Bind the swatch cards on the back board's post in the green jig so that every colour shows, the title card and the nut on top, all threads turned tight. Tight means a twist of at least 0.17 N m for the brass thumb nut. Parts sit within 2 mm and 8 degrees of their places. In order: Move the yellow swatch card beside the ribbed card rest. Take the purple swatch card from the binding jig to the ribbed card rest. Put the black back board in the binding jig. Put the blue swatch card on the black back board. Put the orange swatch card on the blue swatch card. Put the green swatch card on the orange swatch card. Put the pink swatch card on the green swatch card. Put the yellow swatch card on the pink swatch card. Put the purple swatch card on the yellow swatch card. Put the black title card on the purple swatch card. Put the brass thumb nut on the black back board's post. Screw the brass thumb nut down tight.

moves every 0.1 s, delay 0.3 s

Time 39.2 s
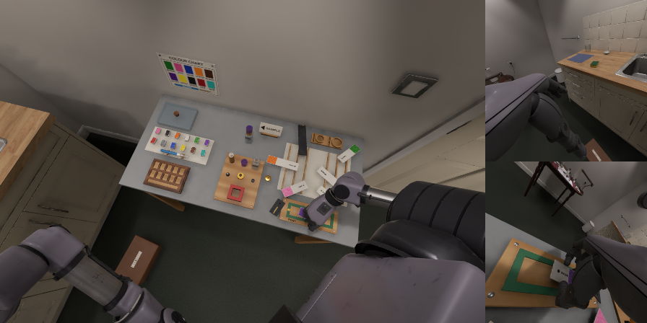C569 R566715279484599507442497418018t515523609i523567610m505544565r488541557l473539553e630614260 L368637229462591518560510579096t515512623i526395624m505394625r484394622l460398603e456644204

R501484516499516486500t500504499i500496500m500501499r500502499l500501499
R502488521499520482500t499493503i500504505m500499511r500498510l501498508
R501494515499515487500t499495503i500501504
Rt500500502i500498502
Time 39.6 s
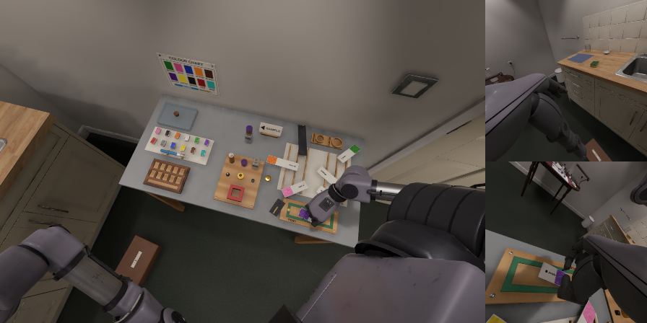C569 R566706282493599507435501424001t516534606i522556605m505545563r488542556l472540551e635605269 L367637229462591518560510579096t515512623i526395624m505394625r484394622l460398603e456644204

R501500500t500505500
R500500500501500500500t500507500i500495500l500500501
Rt500506500i500496500
Ri500496500
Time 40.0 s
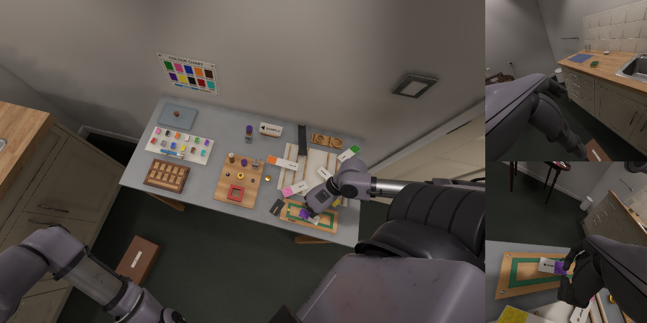C568 R567704287509599506424510436003t516531608i522556609m505543574r489540566l473537559e635604272 L368637229462591518560510579096t515512623i526395624m505394625r484394622l460398603e456644204

Rt500503500
R500501499500499501500t500498500i501506500
R500504494500496503500t500494500i501510500
R500508489499491506500t500491500i501512500
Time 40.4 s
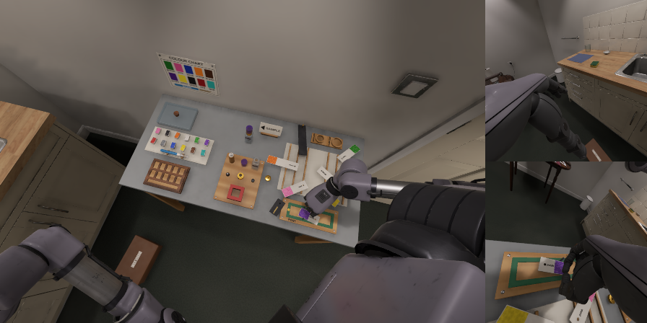C569 R567704287509599507424511436000t516538608i521551609m505544574r489540566l473537560e636604272 L368637229462591518560510579096t515512623i526395624m505394625r484394622l460398603e456644204

R500512484498486510500t500489501i501511500
R500514483498485511500t500489500i501511500
R500516485498487509500t500490500i501510500
R499516490498491506500t500493500
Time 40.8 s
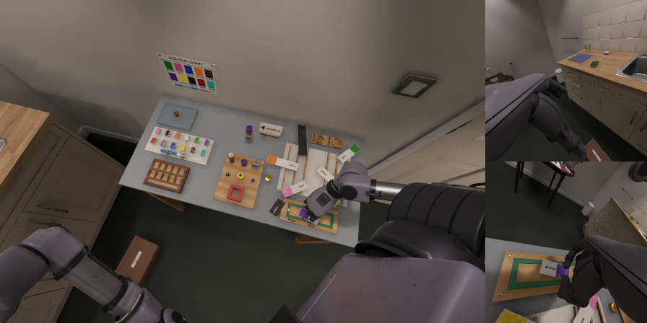C569 R567706285504600507428508431004t516533609i522560609m505544574r489540566l473537560e635605269 L368637229462591518560510579096t515512623i526395624m505394625r484394622l460398603e456644204

R499513495t500496500
R500508498
R501504500500500500500
R500502501
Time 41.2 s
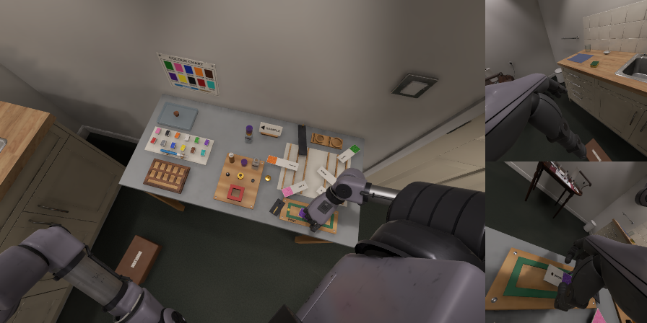C569 R567713279490599503442496419024t516519609i523573609m505544574r489540566l473537560e632611263 L367637229462591518560510579096t515512623i526395624m505394625r484394622l460398603e456644204

hold
hold
hold
R500503500
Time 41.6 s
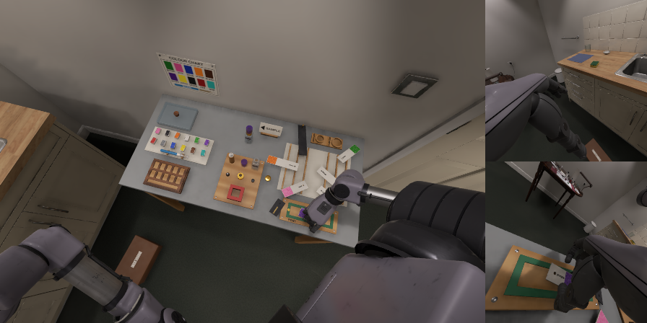C569 R567714278489599503442496419025t516519609i523573609m505544574r489540566l473537560e631614262 L368637229462591518560510579096t515512623i526395624m505394625r484394622l460398603e456644204

R499506500
R499509500
R499509500
R500508500
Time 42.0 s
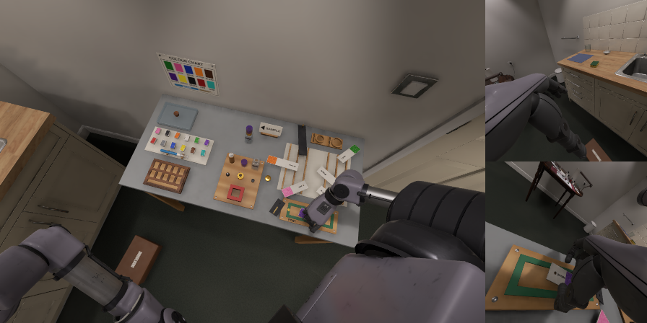C568 R567715278490599503442496419025t516519609i523573609m505544574r489540566l473537560e631614261 L368637229462591518560510579096t515512623i526395624m505394625r484394622l460398603e456644204

R500505500
hold
hold
hold
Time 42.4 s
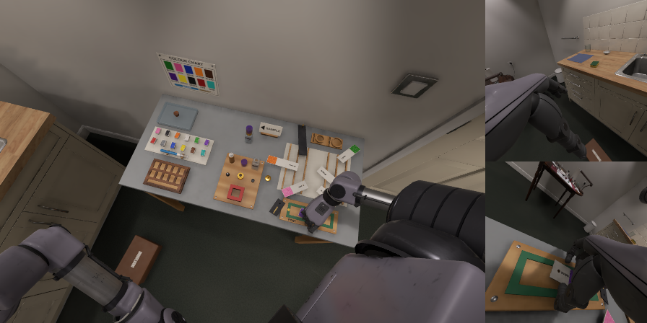C569 R566718278489599503442496419025t516519609i523573609m505544574r489540566l473537560e628618259 L368637229462591518560510579096t515512623i526395624m505394625r484394622l460398603e456644204

Rt500503500i500499500
Rt500506500i500495500
hold
Ri500495500
Ri500495500
Rt500498499i500498499
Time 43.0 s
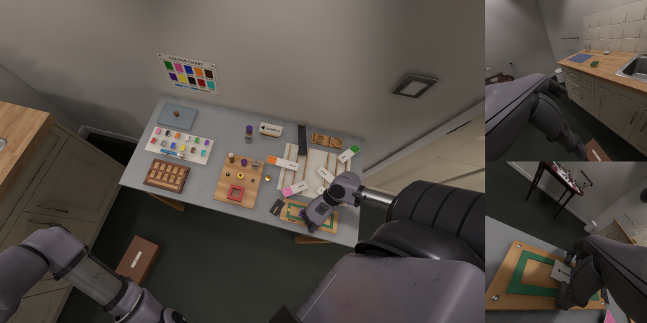C569 R566719278490599503442496419019t516523609i523570609m505544574r489540566l473537560e628618259 L368637229462591518560510579096t515512623i526395624m505394625r484394622l460398603e456644204

Rt501503498i500495498m500500498r500500498l500500498
Rt501508497i500493496m500500497r500500497
Rt501509498i500492497m500500497r500500497l500500497
Rt501511497i499490496m500500497r500500497
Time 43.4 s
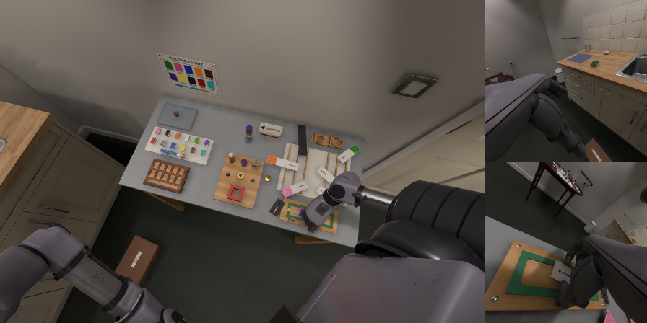C569 R566719278490599503442496419018t515522608i523567609m505544574r489540566l473537560e628618259 L368637229462591518560510579096t515512623i526395624m505394625r484394622l460398603e456644204

Rm500500497r500500497l500500498
Rm500500497r500500497l500500498
Rm500500497r500500497l500500498
hold
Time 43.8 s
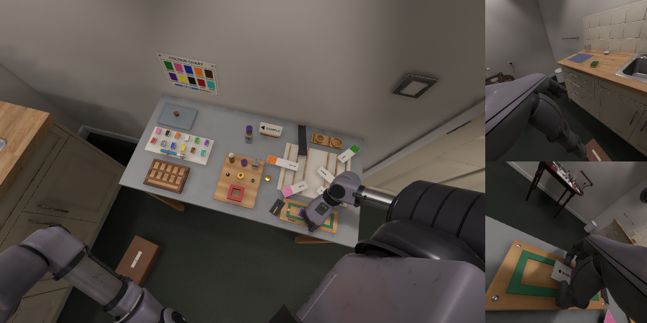C569 R566719278490599503442496419018t515523609i523568609m505544570r489540562l473537556e628618259 L368637229462591518560510579096t515512623i526395624m505394625r484394622l460398603e456644204

R502500499m500500497r500501497l500501498
R504500498
R507499497
R509498496m500501498r500501499l500501498
R511497494
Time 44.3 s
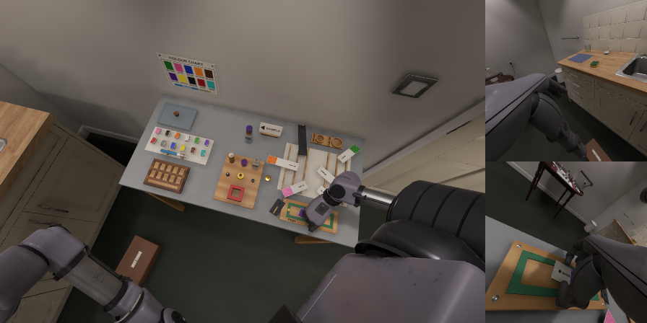C569 R567719278490599503442496419018t515523609i523568609m505544566r489540558l473538554e628618259 L367637229462591518560510579096t515512623i526395624m505394625r484394622l460398603e456644204

R512496493
R511491494r500501499l500501499
R510486495
R507485497
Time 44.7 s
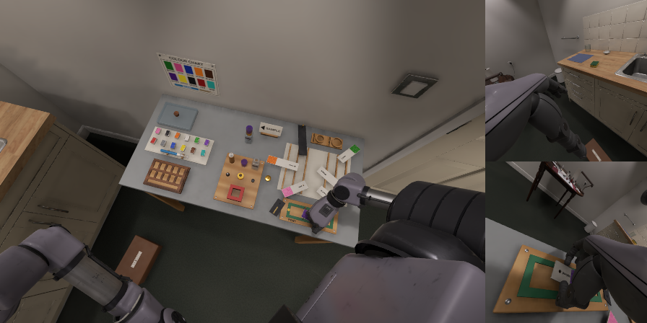C568 R570718277490599503442496419018t515523609i523568609m505545563r488542556l473539551e630614259 L368637229462591518560510579096t515512623i526395624m505394625r484394622l460398603e456644204

R504486499
R500489503499503497500
R500491508499507493500
R499492516499513487500
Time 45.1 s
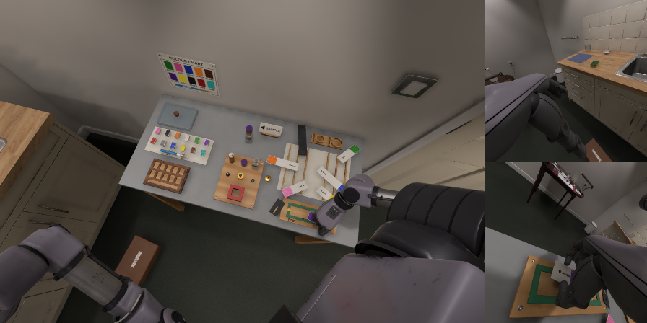C569 R574713275490599503442496419018t515523609i523568609m505545563r488543555l472540550e635606264 L368637229462591518560510579096t515512623i526395624m505394625r484394622l460398603e456644204

R500492522500519482500
R499494527501524479500
R500497527502526479500
R499500529503528480500
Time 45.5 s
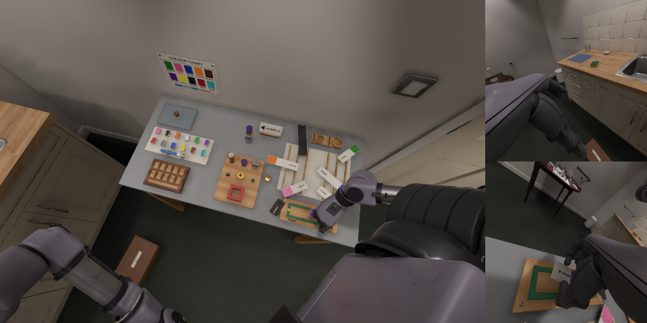C569 R575709278500600502434502425018t515523609i523568609m505545563r488543555l472540550e637602269 L368637229462591518560510579096t515512623i526395624m505394625r484394622l460398603e456644204

R500501528504529481500
R500501528505530482500
R501501528506531483500
R501501529507531485500
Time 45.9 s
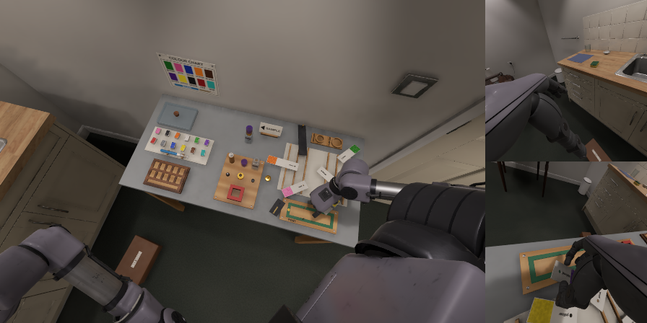C569 R576707289529596499416525452018t515523609i523568609m505545563r488543555l472540550e635606269 L368637229462591518560510579096t515512623i526395624m505394625r484394622l460398603e456644204

R502501529508532486500
R502501529509533487500
R503501528510533489500
R503500529512533490500
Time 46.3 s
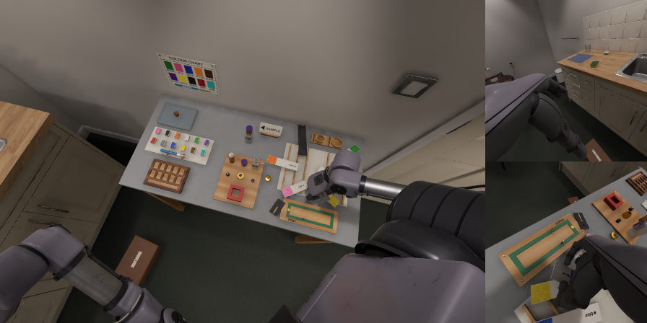C569 R577707300548587489412548493018t515523609i523568609m505545563r488543555l472540550e630613268 L368637229462591518560510579096t515512623i526395624m505394625r484394622l460398603e456644204

R504500529513533491500
R503501527514533493500
R504500527515533495500
R504500527517533496500
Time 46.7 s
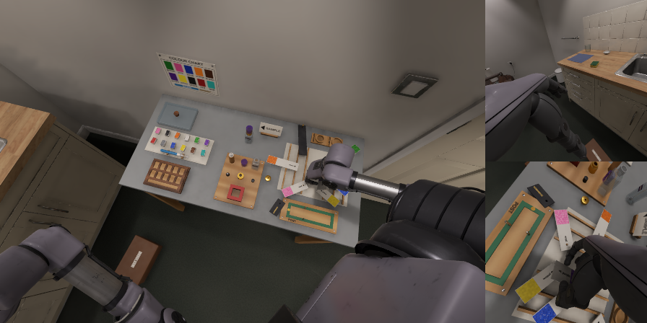C569 R578707312554581476429558539018t515523609i523568609m505545563r488543555l472540550e626620268 L368637229462591518560510579096t515512623i526395624m505394625r484394622l460398603e456644204

R505499528518533497500
R505500526519532499500
R505500526520532501500
R504502526521531502500
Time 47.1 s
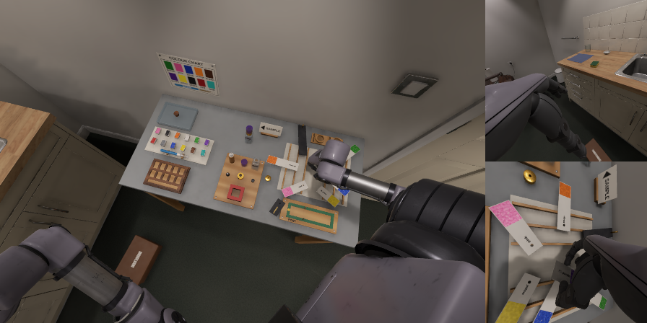C569 R579707323547583469461550577018t515523609i523568609m505545563r488543555l472540550e622625267 L368637229462591518560510579096t515512623i526395624m505394625r484394622l460398603e456644204

R504506525522530503500
R505514524522528504500
R505521521521525505500
R503523515517519504500
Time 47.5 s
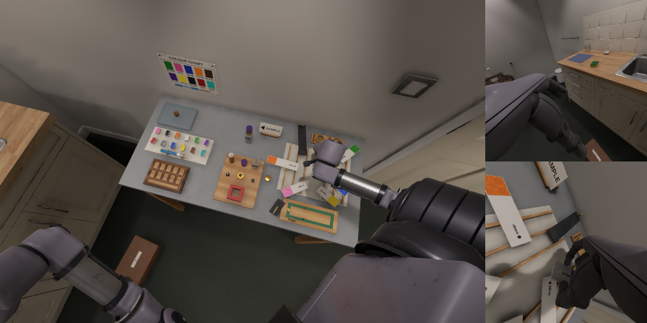C569 R580708334533591475502526597018t515523609i523568609m505545563r488543555l472540550e617629266 L368637229462591518560510579096t515512623i526395624m505394625r484394622l460398603e456644204

R501519508510510502500
R500514503504504501500
R501509501
R500505500
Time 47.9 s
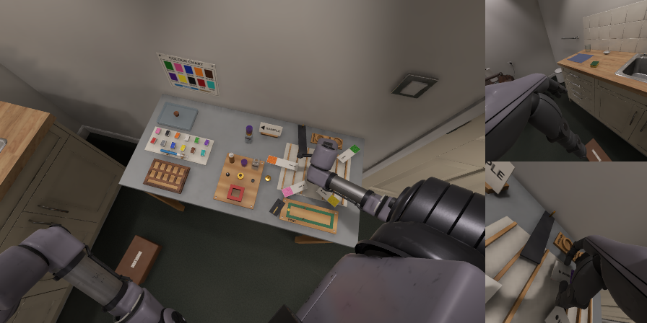C569 R581715344521598492535500594018t515523609i523568609m505545563r488543555l472540550e608637263 L367637229462591518560510579096t515512623i526395624m505394625r484394622l460398603e456644204

hold
hold
hold
R500501500t501506498i499495498
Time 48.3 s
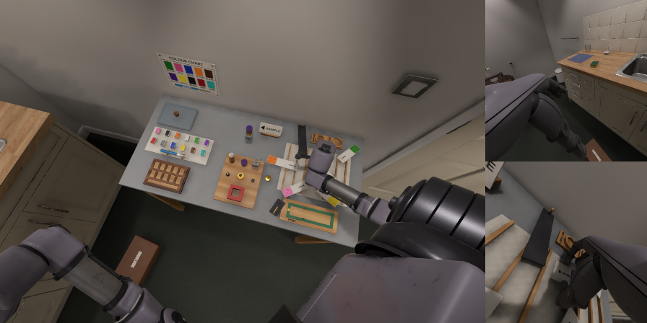C569 R581719345520598495538497592018t515523609i523568609m505545563r488543555l472540550e605639262 L368637229462591518560510579096t515512623i526395624m505394625r484394622l460398603e456644204

Rt501500500i500499500
R500501500t500499500i500501500
hold
Rt499498500i500502500
Rt500496500i501505500m500499505r500498505l500499504
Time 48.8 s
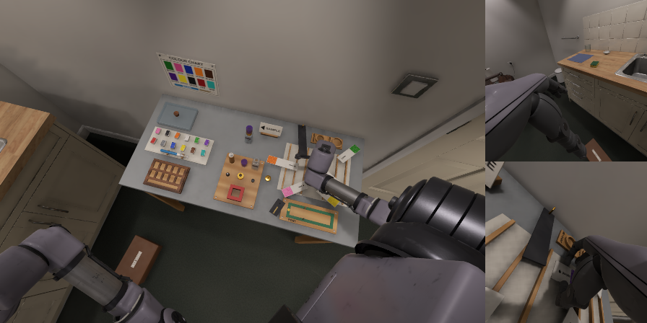C569 R581719345520598495538497592018t515523609i523568609m505545563r488543555l472540550e605639262 L368637229462591518560510579096t515512623i526395624m505394625r484394622l460398603e456644204

Rt500495500i500507500m500498507r500499505l500499505
Rm500499507r500499505l500499505
Rm500500506r500499506l500499504
R500498500i500502500l500499504
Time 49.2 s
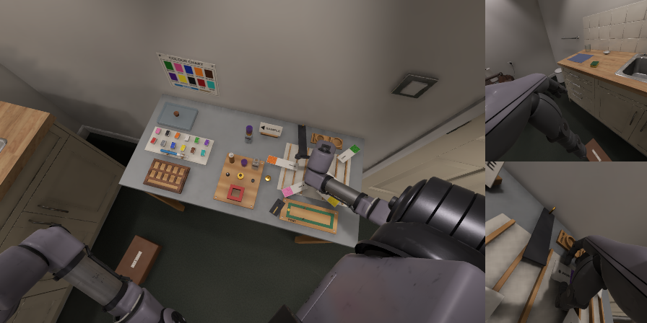C569 R581719345520598495538497592022t515520609i523570609m505544564r488542557l472540551e605639262 L368637229462591518560510579096t515512623i526395624m505394625r484394622l460398603e456644204

R500493500i500501500m500500503r500499504
R500486501501503500500
R498477504501508501500r500500501
R494474509502515503500
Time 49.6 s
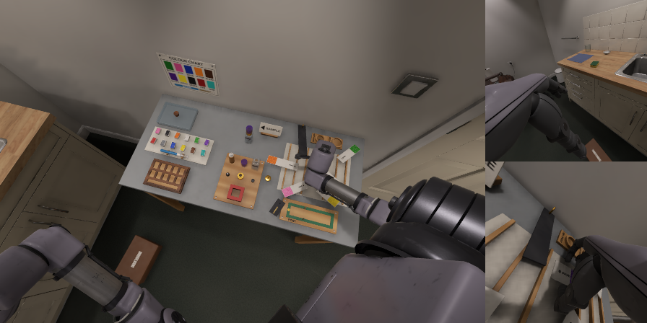C569 R581719345520598495538497592028t515517609i524576609m505543573r489540564l473538558e605639262 L368637229462591518560510579096t515512623i526395624m505394625r484394622l460398603e456644204

R491478514503524505500
R488486516504530506500
R487493517504533506500
R487498517505534505500
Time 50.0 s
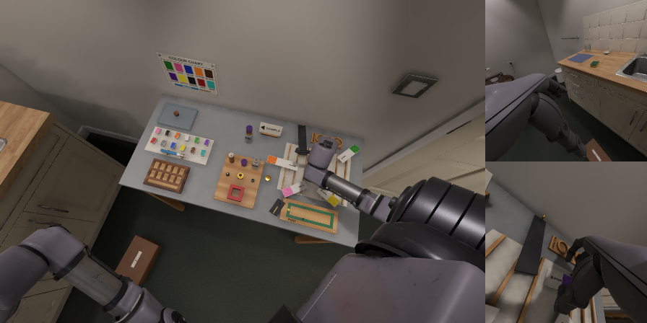C569 R580711346517598495548496587028t515517609i524576609m505543574r489540566l473538559e607637265 L368637229462591518560510579096t515512623i526395624m505394625r484394622l460398603e456644204

R488500517505533504500
R487500516506533503500
R487500517507533502500
R486501516507533501500
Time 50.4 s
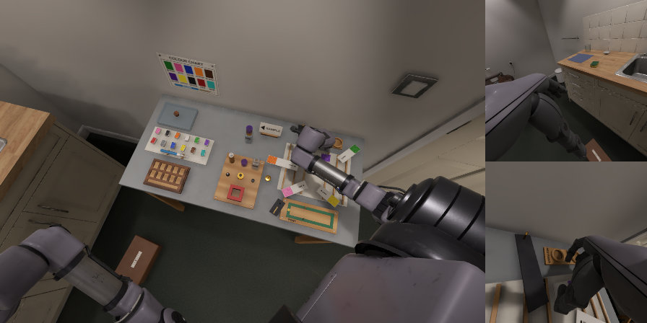C569 R575707353506600496582497558028t515517609i524576609m505543574r489540566l473538559e597642274 L368637229462591518560510579096t515512623i526395624m505394625r484394622l460398603e456644204

R487501516507533501500
R488502515507530500500
R491503511505522500500
R494504506503513500500
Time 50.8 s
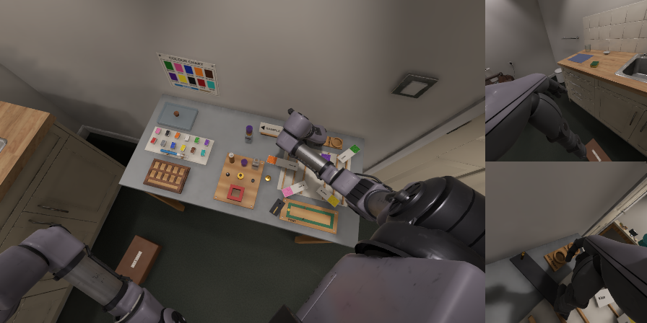C569 R570708360502600504599498514028t515517609i524576609m505543574r489540566l473538559e582645284 L368637229462591518560510579096t515512623i526395624m505394625r484394622l460398603e456644204

R498503504501507500500
R499501502501503500500
hold
hold
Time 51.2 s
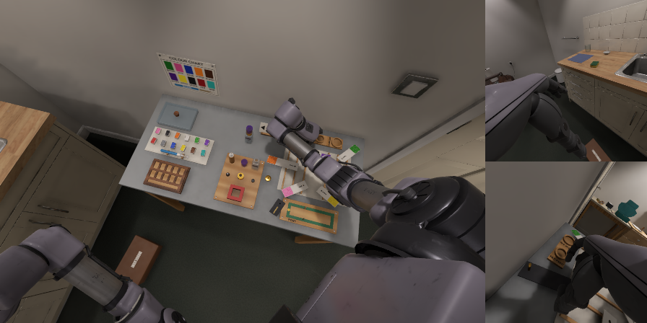C569 R566709365504599510598498481028t515517609i524576609m505543574r489540566l473538559e570644292 L368637229462591518560510579096t515512623i526395624m505394625r484394622l460398603e456644204

R500501500
hold
hold
hold
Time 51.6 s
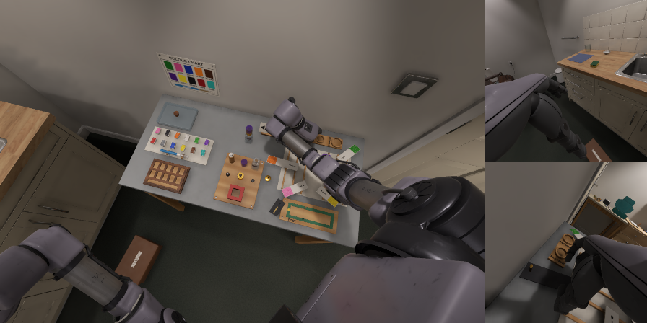C569 R565709365504599511598499478028t515517609i524576609m505543574r489540566l473538559e569644292 L368637229462591518560510579096t515512623i526395624m505394625r484394622l460398603e456644204

R500507500499501499500
R500514500
R500520499499501499500
R500522498499501500500
R500518498
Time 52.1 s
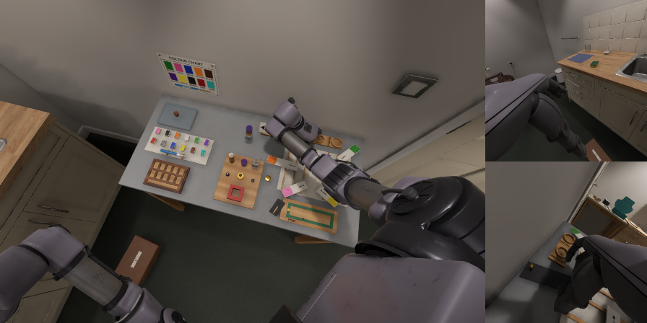C569 R565711365505599510597498477028t515517609i524576609m505543574r489540566l473538559e568644293 L368637229462591518560510579096t515512623i526395624m505394625r484394622l460398603e456644204

R500511500
R501505500
hold
hold
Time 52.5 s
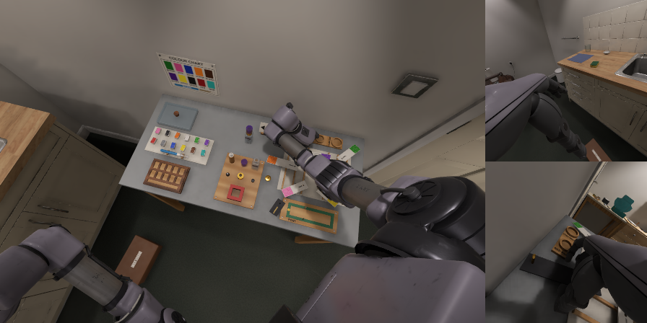C569 R565719365505599509597497476028t515517609i524576609m505543574r489540566l473538559e563644294 L368637229462591518560510579096t515512623i526395624m505394625r484394622l460398603e456644204

Rt501503500i500498500
R500500500t501507499i500495500
hold
Rt500504500i500495500
Ri500495500
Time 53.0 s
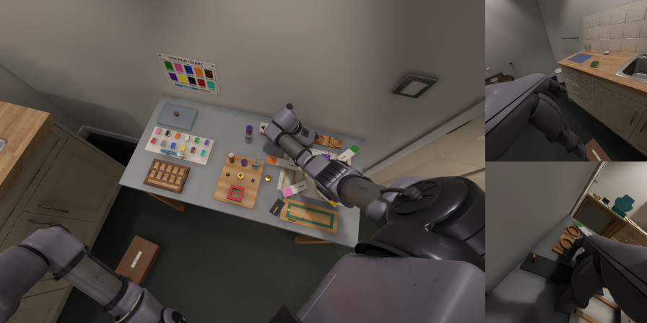C569 R566719365505599509597497476027t515517609i524576609m505543574r489540566l473538559e563644294 L368637229462591518560510579096t515512623i526395624m505394625r484394622l460398603e456644204

Ri500495500
Rt500498500i500499500
Rt500501499i500497499m500500499r500500499
Rt500502499m500500497r500500497l500500498
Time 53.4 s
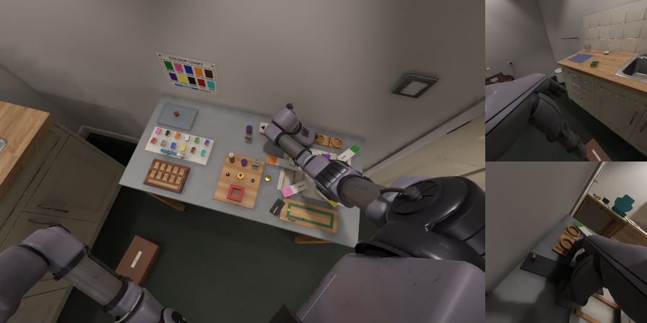C569 R566719365505599509597497476018t516524608i523570609m505543574r489540566l473538559e563644294 L368637229462591518560510579096t515512623i526395624m505394625r484394622l460398603e456644204

Rt500504499i500495498
Rm500500497r500500497l500500497
Rr500501498
Rt500505499i499494498m500501498r500501498
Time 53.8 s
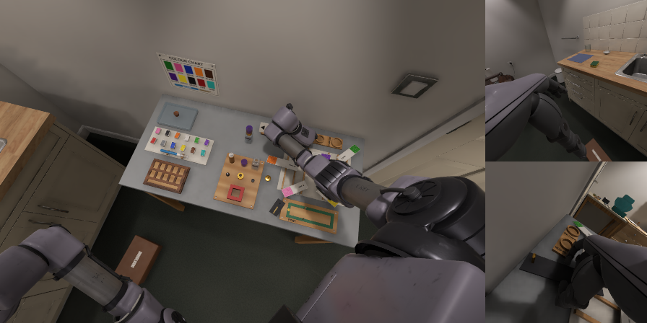C569 R566719365505599509597497476018t516523608i523568609m505543572r489540564l473538558e563644294 L368637229462591518560510579096t515512623i526395624m505394625r484394622l460398603e456644204

Rm500501498r500501498l500501499
R500496499t500506499i499493498m500500497r500501498l500501498
R500490498500499500500t501507498i500492497m500500497r500501498
R500480491500495500500
R500474480501490500500t501509497i499491496m500501498r500500498l500501498
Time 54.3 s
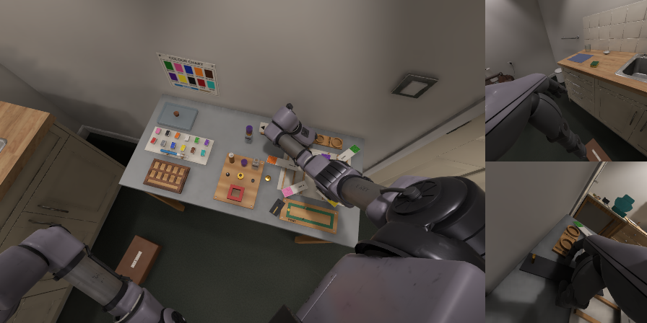C568 R565719365505599509597497476018t515523608i523568610m505544569r488541561l473539555e563644294 L368637229462591518560510579096t515512623i526395624m505394625r484394622l460398603e456644204

R501476461501482500500
R501483446502475500500t501511497i499489496m500500498r500501498
R501492436502470501500
R500497434502469501500
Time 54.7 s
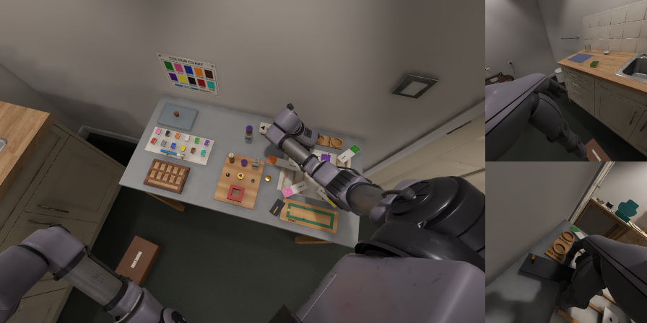C568 R565712361504599510598498483018t515523609i523568610m505544566r488542559l473539553e570645288 L368637229462591518560510579096t515512623i526395624m505394625r484394622l460398603e456644204

R500499434502468501500t502511496i499489495m500501499r500500499l500500499
R501501432502467502500
R501501434502468502500
R501501433502467503500
